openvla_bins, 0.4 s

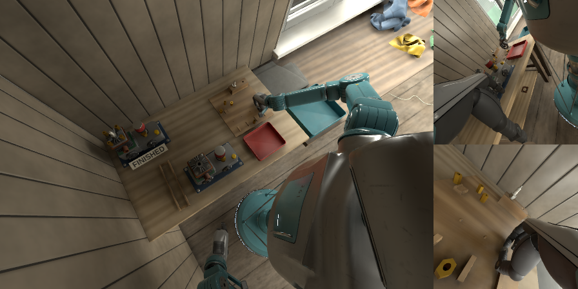R 225 -207 1124, 2 34 94, -42 -85 31, 3, tips 18 32 107, 19 57 108, 7 44 74. L 19 349 744, 3 35 94, -5 94 -35, 64, tips 15 7 124, 15 -100 125, 7 -44 75. Base. Camera 993, -3 -35 -94

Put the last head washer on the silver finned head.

128 128 128 128 128 128 1 128 131 128 128 126 128 128 128 124 128 128 128 128 128 128 172 128 128 128 128 128 128 128 128 128 128 128 128
